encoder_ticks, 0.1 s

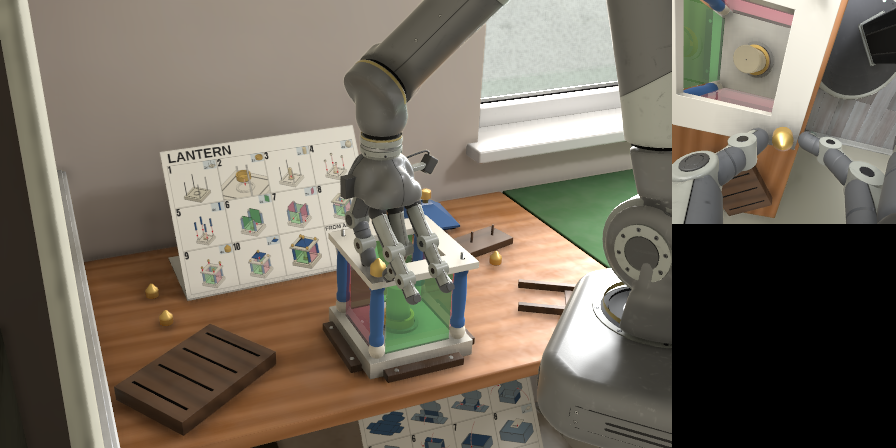R joints 22 10 13 127 -17 51 -168, 457 -63 202, 0 0 -100, -86 51 0, 32, tips 0 -29 176, 30 122 159, 0 26 178, -30 125 157. Torso joints 776. Base. Camera 22 922 793, 41 -80 -44, -89 -45 -1
2294,2158,2201,3494,1857,2626,134,32,0,-29,176,30,122,159,0,26,178,-30,125,157,776,0,0,2048

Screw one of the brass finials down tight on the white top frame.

2293,2158,2200,3494,1857,2625,145,26,0,-24,176,30,125,156,0,21,178,-30,125,157,776,0,0,2048
